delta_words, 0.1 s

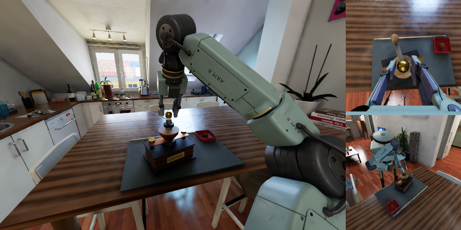R -15 127 420, -9 88 47, 98 0 20, 36. Base. Head 13 19. Camera 353, 0 32 95, 100 0 0

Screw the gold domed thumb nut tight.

R right 1 down 1 away 2 ccw 28 B500500500
